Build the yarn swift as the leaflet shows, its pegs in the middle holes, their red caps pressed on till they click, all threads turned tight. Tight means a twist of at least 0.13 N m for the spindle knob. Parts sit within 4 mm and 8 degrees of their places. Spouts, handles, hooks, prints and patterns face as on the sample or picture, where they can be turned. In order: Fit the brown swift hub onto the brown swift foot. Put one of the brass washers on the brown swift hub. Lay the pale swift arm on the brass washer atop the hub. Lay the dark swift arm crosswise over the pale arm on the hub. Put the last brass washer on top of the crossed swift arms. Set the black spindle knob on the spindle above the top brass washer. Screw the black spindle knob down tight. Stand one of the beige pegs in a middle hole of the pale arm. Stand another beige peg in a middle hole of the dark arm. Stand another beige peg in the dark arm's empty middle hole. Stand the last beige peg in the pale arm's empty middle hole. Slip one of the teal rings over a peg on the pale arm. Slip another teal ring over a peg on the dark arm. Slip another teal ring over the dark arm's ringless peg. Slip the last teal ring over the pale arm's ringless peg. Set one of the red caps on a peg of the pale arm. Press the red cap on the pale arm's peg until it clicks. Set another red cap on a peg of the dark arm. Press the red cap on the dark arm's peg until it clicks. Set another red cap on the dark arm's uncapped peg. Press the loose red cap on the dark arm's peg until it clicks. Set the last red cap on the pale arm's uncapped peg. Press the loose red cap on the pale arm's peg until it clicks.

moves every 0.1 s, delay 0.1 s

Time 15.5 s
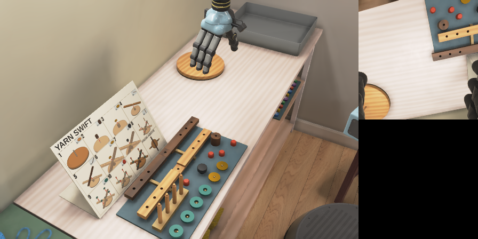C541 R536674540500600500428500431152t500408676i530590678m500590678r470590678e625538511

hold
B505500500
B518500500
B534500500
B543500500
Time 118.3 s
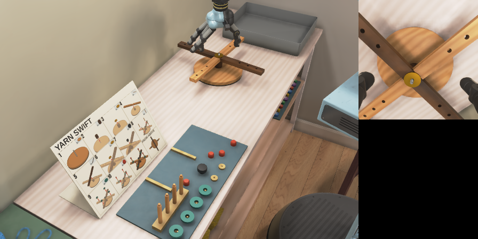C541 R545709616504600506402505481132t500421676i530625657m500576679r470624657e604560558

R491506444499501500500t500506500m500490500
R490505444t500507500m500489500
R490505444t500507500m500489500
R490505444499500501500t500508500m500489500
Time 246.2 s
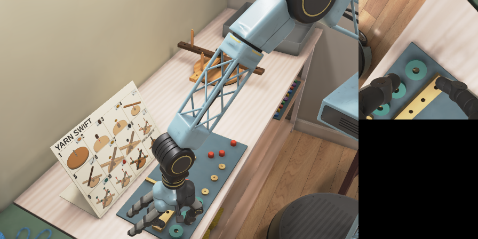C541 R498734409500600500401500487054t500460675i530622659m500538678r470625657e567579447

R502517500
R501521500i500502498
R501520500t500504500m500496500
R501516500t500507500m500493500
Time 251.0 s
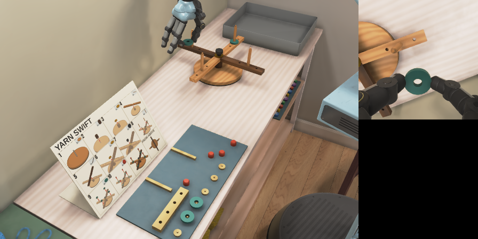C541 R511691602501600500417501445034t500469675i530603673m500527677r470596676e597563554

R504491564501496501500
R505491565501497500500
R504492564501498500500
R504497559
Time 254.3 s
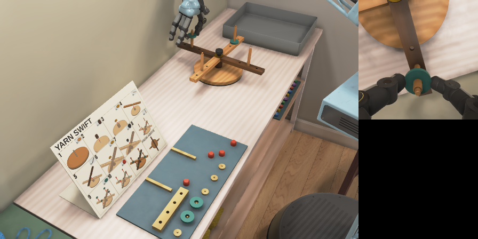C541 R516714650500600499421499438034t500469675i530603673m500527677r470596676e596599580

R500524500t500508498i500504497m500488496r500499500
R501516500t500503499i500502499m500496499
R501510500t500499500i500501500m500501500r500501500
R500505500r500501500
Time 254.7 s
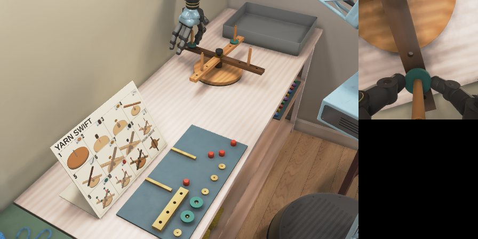C541 R516724650500600499421499438035t500469675i530602674m500527677r470595676e594605582

Rt500499500
Rt500499500i500499500m500501500
Rt500496500i500504498m500504500r500505497
Rt500492500i500510493m500508500r500513493
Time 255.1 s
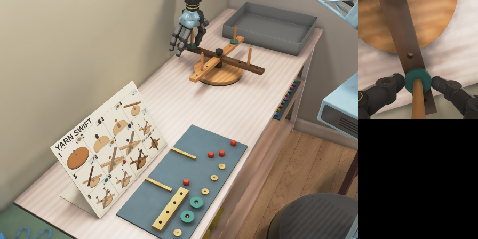C541 R516726650500600499421499438039t500467675i530602674m500530678r470596676e594606582

Ri500515490r500517490
Rt500496500i500515489r500516490
R500498500i500512491r500515489
R500491500t500499500i500507494m500501500r500512491
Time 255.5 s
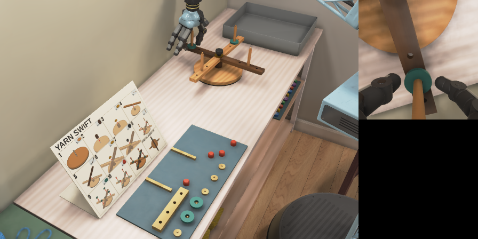C541 R516726650500600499421499438053t500461675i530618663m500537678r470614666e594606582

R500482500i500505496
R501467500i500503497r500504497
R501454500r500501499
R500444500i500502498
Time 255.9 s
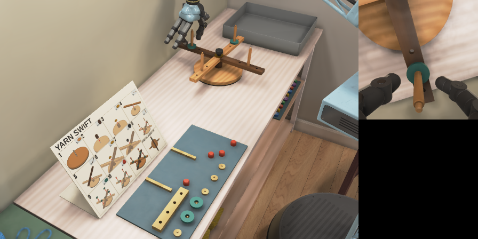C541 R516716650500600499421499438054t500460675i530622659m500537678r470624658e595601581

R500444497i500504496r500501499
R500451487r500502498
R500462474
R499481458500498500500
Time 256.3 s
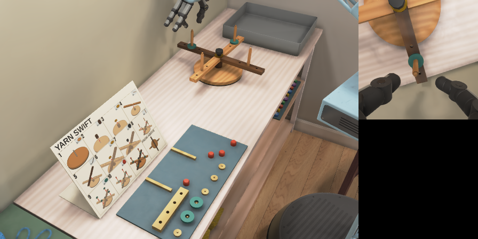C541 R516693646500600499421499438054t500460675i530622660m500537678r470623659e599588576

R499499447500497500500r500503497
R499508442499495499500
R500509442499493499500
R500510442500492500500
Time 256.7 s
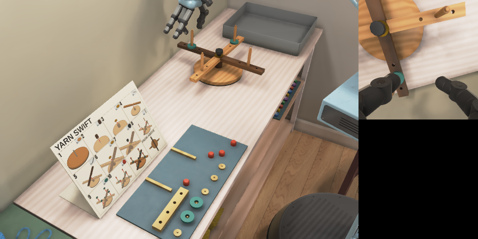C541 R516693624500600499425499434054t500460675i530622660m500537678r470622659e601572567

R500510441500491500500
R499510441499490500500
R499510442499490500500
R500510443500491500500
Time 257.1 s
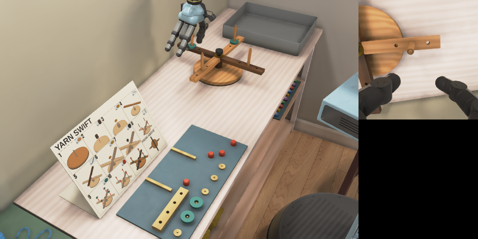C541 R516697599500600500435499424054t500460675i530622660m500537678r470622659e601563558

R499509441500491500500
R499510441499490499500
R499510442499490499500
R500510443500490500500
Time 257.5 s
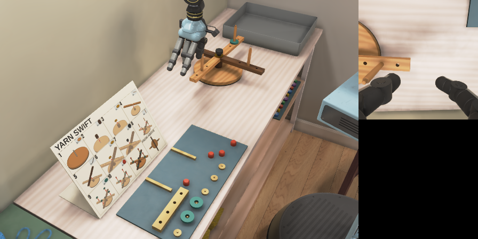C541 R516702574500600500446500416054t500460675i530622660m500537678r470622659e600557549

R500510442500491500500
R499510442499491500500
R499510442499490500500
R500510442500490500500
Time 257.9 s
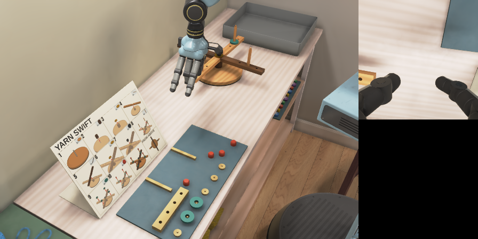C541 R516706549500600500459500409054t500460675i530622660m500537678r470622659e596554540

R500510441500490500500
R500510442500490500500
R499510443500491500500
R500509442499491500500
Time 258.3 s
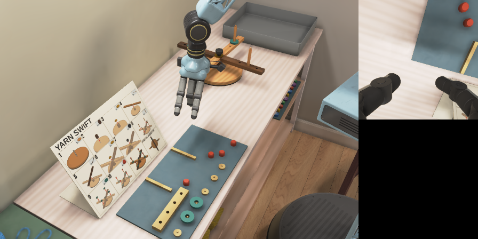C541 R516711524500600500473500404054t500460675i530622660m500537678r470622659e591553529

R500510441499490500500
R500510442500490500500
R499510442500490500500
R499510441500490500500
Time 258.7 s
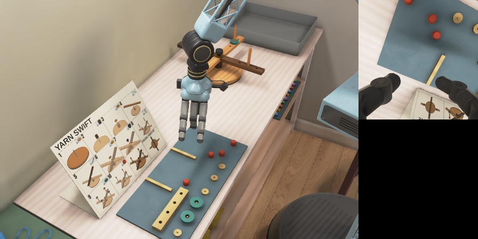C541 R516715499500600500487500401054t500460675i530622660m500537678r470622659e585553518

R500510442500490500500
R500510442500491500500
R500510442499491500500
R500510442499491500500
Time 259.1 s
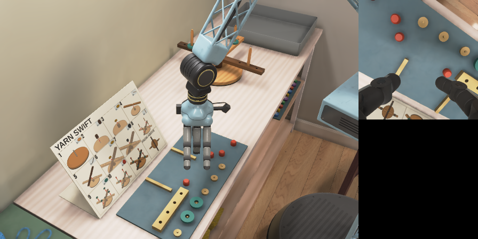C541 R516719474500600501501501400054t500460675i530622660m500537678r470622659e578556505

R500509443500492500500
R499509442500493501500
R500512444500495501500
R500517451
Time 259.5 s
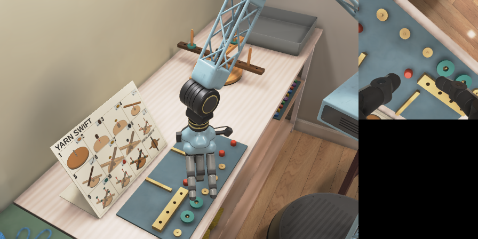C541 R516724449500600501512501401054t500460675i530622660m500537678r470622659e573561491

R500521460499499500500
R500521477
R500517492
R500508499
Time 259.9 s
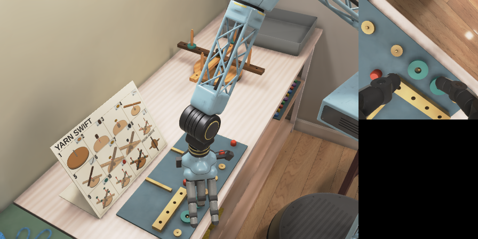C541 R516732435500600501514501401054t500460675i530622660m500537678r470622659e567568479

hold
hold
hold
hold
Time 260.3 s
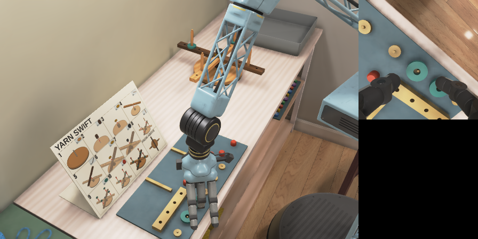C541 R516734435500600500514500401054t500460675i530622660m500537678r470622659e566570478

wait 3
R500500501
hold
hold
R501501500
R500505500
R500511500
R499518501
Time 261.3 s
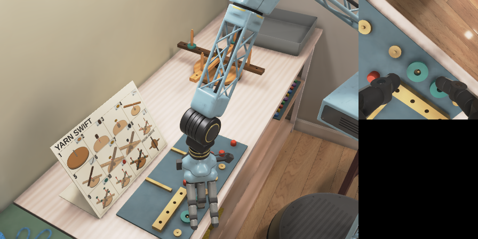C541 R516734435500600500514500401054t500460675i530622660m500537678r470622659e566570478

R499522501t500501500i500503497m500499500r500503498
R500520500t500504500m500495500
R501514499t500508500m500492500
R501507500t500511500m500489500
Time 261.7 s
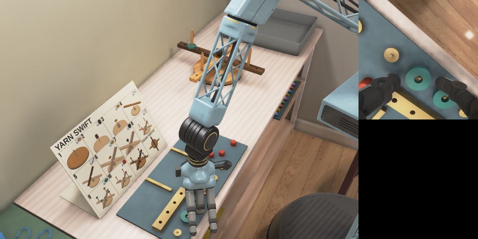C541 R515743435500600500514500401052t500461675i530621660m500536678r470623658e562576476

Rt500500501m500499500
Rt500504500i500503498m500494499r500498502
Rt500507498i500499501m500488496r500493506
Rt500512497i500494504m500481495
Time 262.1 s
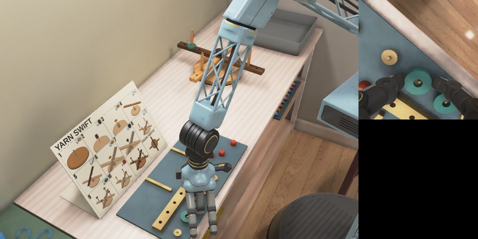C541 R515744435500600500514500401039t500467676i530621660m500530678r470624657e562577476

Ri500492506m500484496r500492506
Rt500512497i500492506m500485496r500492506
Ri500492505r500492506
R500499500500500500500i500492505r500492505
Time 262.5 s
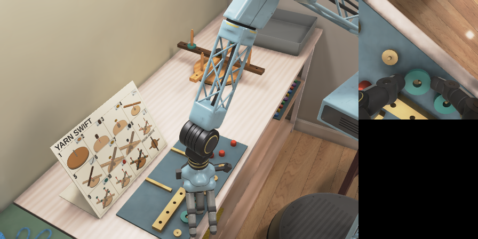C541 R515745435500600500514500401035t500469675i530615665m500526677r470615664e562577475

R500494500i500492505m500484495r500492505
R501486501i500492505r500492505
R503473506i500492505r500492505
R506464514i500492504r500492505e518472513
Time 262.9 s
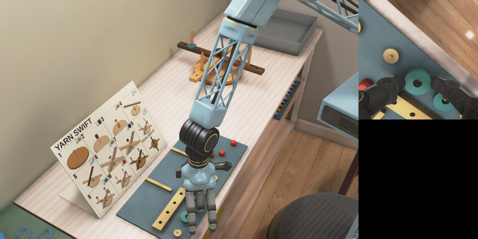C541 R515742435500600500514500401034t500469675i530605671m500527678r470606671e563575476

R510465528
R514473541500501500500
R516481549500502499500i500497501r500499500
R518485551500503499500
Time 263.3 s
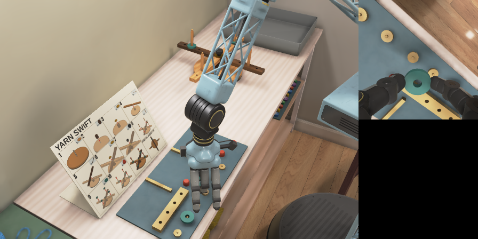C541 R519728446499600500513500401034t500469675i530597675m500527677r470598675e571562485

R518486551500503499500
R518487551500504500500r500498501
R518487551501504500500
R518486551501504499500
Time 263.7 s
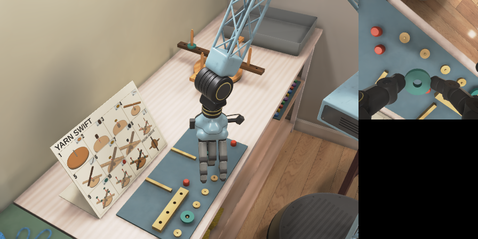C541 R527722468499600500509500400034t500469675i530595676m500527677r470598675e579554499

R518486551500504499500
R518487552500504499500
R518486551500504500500
R518486550500504500500
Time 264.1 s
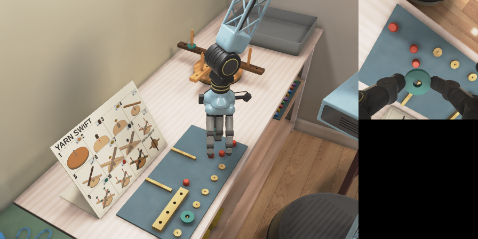C541 R534716490500600500503500400034t500469675i530595676m500527677r470596676e590547511

R518486551500505500500
R518487551501505499500
R517487551501504499500
R517487551500504499500
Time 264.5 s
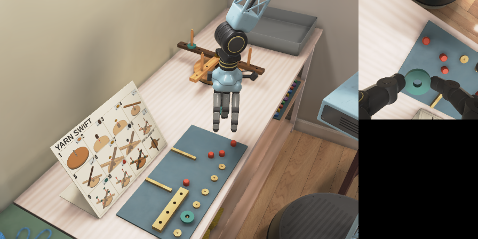C541 R542710512500600500496500400034t500469675i530595676m500527677r470596676e601542523

R518486551500504500500
R518486551500504500500
R518486550501504500500
R518487551501504499500
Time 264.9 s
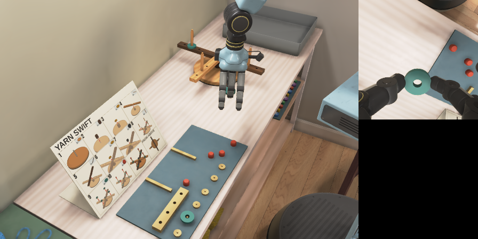C541 R549704534500600500490500400034t500469675i530595676m500527677r470596676e614539533

R518487551500504499500
R518487551500505500500
R517486551500505500500
R518486551501504500500
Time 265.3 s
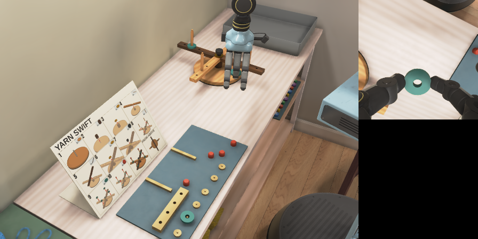C541 R557699556500600500484500401034t500469675i530595676m500527677r470596676e625537540

R517487551501504500500
R518487551500504500500
R518486551500504500500
R518486551501504499500
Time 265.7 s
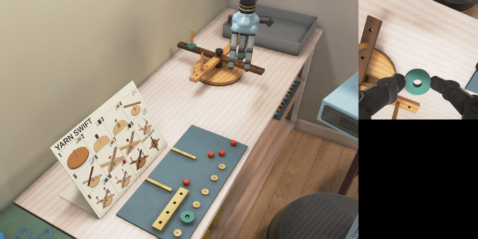C541 R564693578500600500478500402034t500469675i530595676m500527677r470596676e634537546

R518487550501503499500
R517489549500502500500
R515497543
R512506533e501509514
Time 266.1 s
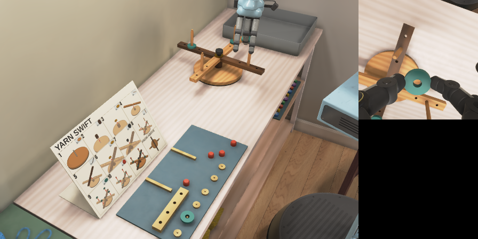C541 R572687600500600499474500404034t500469675i530595676m500527677r470596676e641538553

R506513519e496508510
R501513507e495506507
R500509501e497503503
Re499500500
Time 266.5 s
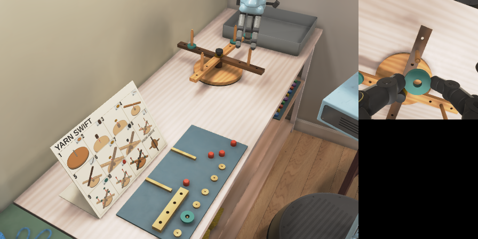C541 R575691609500600499474499404034t500469675i530595676m500527677r470596676e641542558

R500500499501500500500
hold
hold
hold
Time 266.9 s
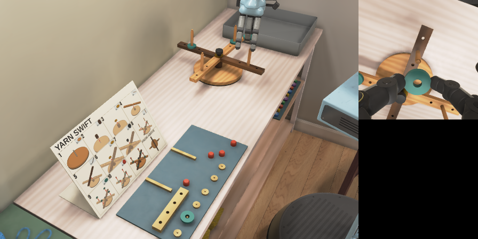C541 R575692609500600500473500404034t500469675i530595676m500527677r470596676e641542558

hold
R503505499
R505511498
R508517498
R509520498499500500500
R507520498
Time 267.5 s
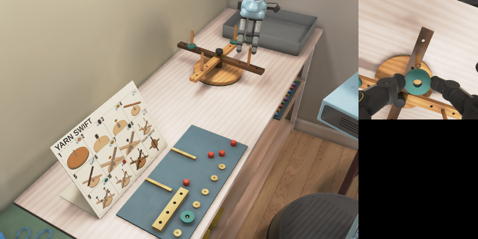C541 R577696609500600500474500404034t500469675i530595676m500527677r470596676e640543559

R504516499
R501514499
R500515500
R500518501
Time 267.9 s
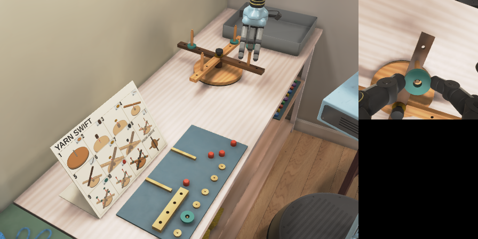C541 R579704608500600499474499404034t500469675i530595676m500527677r470596676e639547563

R499522501
R499528500
R499533500
R500531500
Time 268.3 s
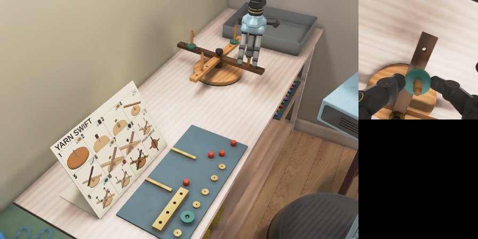C541 R578713608500600499474499404034t500469675i530595676m500527677r470596676e635552568

R500524500t500508498m500488496
R500515500t500503499m500496499
R500510500t500499500m500501500
hold
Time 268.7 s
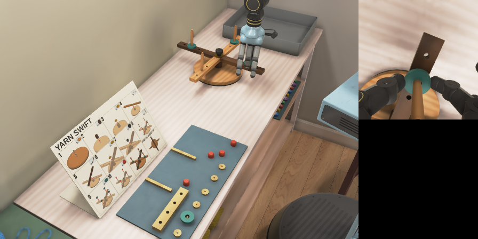C541 R578724608500600499474499404035t500469675i530595676m500527678r470596676e631558573

R500501500t500499500
Rt500499500m500501500
Rt500497500m500502500
Rt500492500i500510495m500508500r500510495
